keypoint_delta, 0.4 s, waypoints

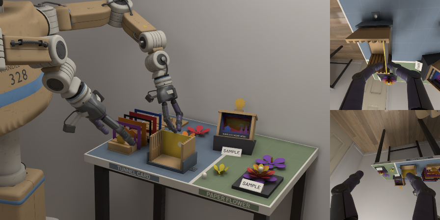R -110 541 1306, 54 77 34, -62 9 78, 102, tips 0 -60 146, 0 59 147. L 56 688 1738, 30 90 -32, 52 12 84, 8, tips 0 13 145, 0 -12 146. Base. Camera 807, 1 34 94, 100 -3 0

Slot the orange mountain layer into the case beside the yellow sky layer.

R499500500503499497498500504t500500500i500500500 L449467537488511528480512514t500504500i500495500 B500500500
